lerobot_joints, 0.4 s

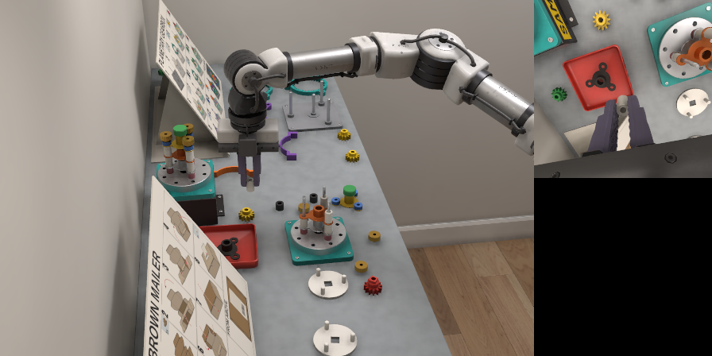R joints 58 108 -94 71 -71 92 110, 808 -229 971, 0 0 -100, -99 14 0, 13. Torso joints 580. Base. Camera 900 930 1740, -9 -83 -55, -99 12 -3
{"j1.pos": 58.4, "j2.pos": 108.4, "j3.pos": -94.4, "j4.pos": 71.2, "j5.pos": -71.5, "j6.pos": 91.7, "j7.pos": 110.4, "grip.pos": 12, "t1.pos": 580.2, "forward.pos": 0.0, "left.pos": 0.0, "turn_left.pos": 0.0}

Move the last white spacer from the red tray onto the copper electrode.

{"j1.pos": 63.2, "j2.pos": 108.1, "j3.pos": -91.9, "j4.pos": 78.5, "j5.pos": -72.1, "j6.pos": 91.6, "j7.pos": 95.3, "grip.pos": 0, "t1.pos": 580.2, "forward.pos": 0.0, "left.pos": 0.0, "turn_left.pos": 0.0}
